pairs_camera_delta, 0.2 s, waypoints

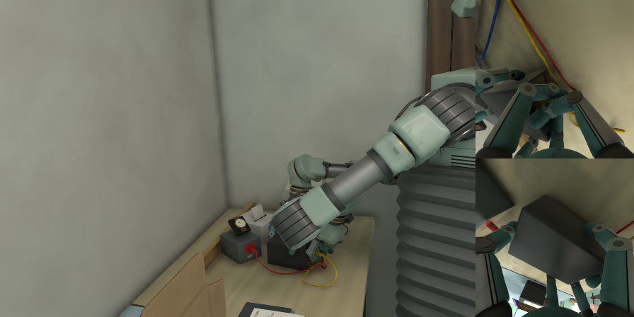R 166 266 1263, -14 99 8, 87 16 -46, 108, tips 0 -66 146, 51 29 148, -57 23 147. L 245 294 1238, -17 82 54, 90 36 -26, 22, tips 0 -25 95, -6 13 120, -17 -2 135. Base. Camera 625, -8 -97 -24

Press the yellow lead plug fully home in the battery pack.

R: position x=+3 y=+0 z=+0 rotation rx=-0.4 ry=-1.6 rz=+0.1 grip=-15 thumb thumb_x=+0 thumb_y=+39 thumb_z=-3 index index_x=-41 index_y=-25 index_z=-11 middle middle_x=+50 middle_y=-18 middle_z=-11 | L: position x=-3 y=-2 z=-3 rotation rx=-0.3 ry=+0.9 rz=+0.0 grip=+2 thumb thumb_x=+0 thumb_y=-4 thumb_z=+5 index index_x=-8 index_y=-3 index_z=-5 middle middle_x=+6 middle_y=-4 middle_z=-1 | base forward=+0 left=+0 turn_left=+0.0
